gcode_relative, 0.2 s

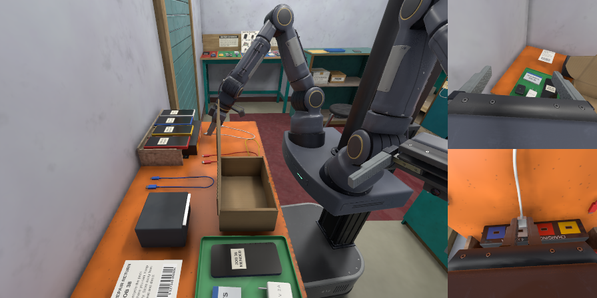R 499 -204 39, 45 -7 -89, 14 99 0, 15. L 303 474 277, 91 25 -33, 25 -97 -6, 110. Base. Camera 549 621 487, -11 -83 -55, -99 14 -1

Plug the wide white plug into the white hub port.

T1 G91 G1 X1.9 Y-0.3 Z-0.7 A0.0 B0.0 C0.0 S0.0
